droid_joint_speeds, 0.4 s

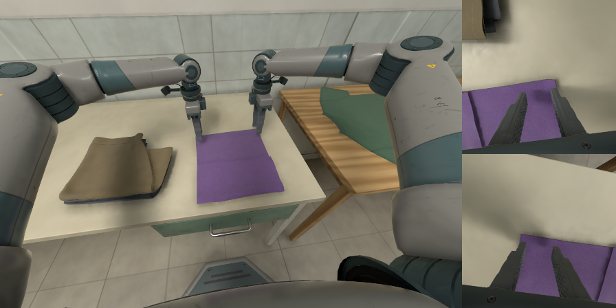R joints 104 32 -109 87 104 -82 -40, 665 -205 864, -5 -1 -100, -100 -3 5, 45. L joints 98 18 -99 83 101 -86 -24, 654 53 863, -4 0 -100, 100 3 -4, 42. Torso joints 580. Base. Head -8 48. Camera 135 -12 1303, 66 -9 -75, -14 -99 0

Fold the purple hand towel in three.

[-0.01, 0.00, 0.00, 0.01, -0.03, 0.03, 0.01, 0.65, 0.00, -0.01, -0.01, 0.00, -0.03, 0.02, 0.01, 0.67, 0.000, 0.000, 0.000, 0.000, 0.00, 0.00]
